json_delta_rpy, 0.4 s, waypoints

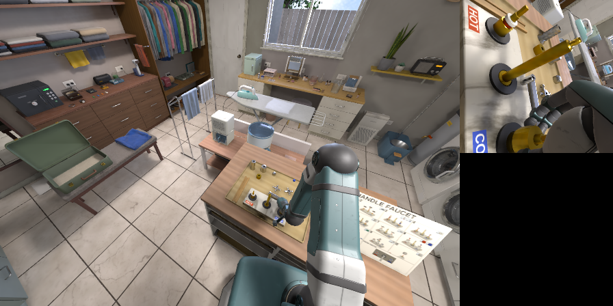R 478 33 76, 12 -26 -96, 90 43 0, 26, tips 15 25 124, 25 65 126, 6 67 125. Base. Camera 16 199 941, 66 22 -71, 32 -95 0

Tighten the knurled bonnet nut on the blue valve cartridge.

{"arm": {"position": {"x": 0.5, "y": -1.8, "z": -0.1}, "rotation": {"roll": 8.3, "pitch": 4.3, "yaw": -12.4}, "grip": 0.12, "thumb": {"thumb_x": 2.9, "thumb_y": 24.8, "thumb_z": -8.0}, "index": {"index_x": -2.5, "index_y": -14.1, "index_z": -4.6}, "middle": {"middle_x": -0.5, "middle_y": -11.0, "middle_z": -3.9}}}
